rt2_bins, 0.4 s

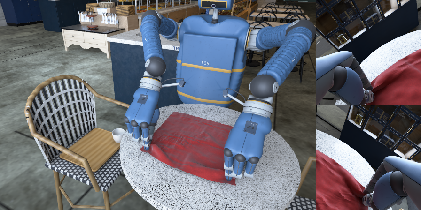R 943 -6 777, 1 0 -100, 100 3 1, 0, tips 28 62 198, 34 85 201, 11 72 102, -19 69 90. L 955 335 776, 0 -1 -100, -100 3 0, 0, tips 26 -59 198, 31 -83 200, 11 -72 101, -19 -69 90. Camera 1571 354 1345, -79 -39 -48, -45 90 1

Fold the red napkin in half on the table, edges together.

0 114 128 152 129 108 128 255 128 128 128 128 128 128 128 128 128 128 128 128 115 129 152 128 108 128 255 128 128 128 128 128 128 128 128 128 128 128 128
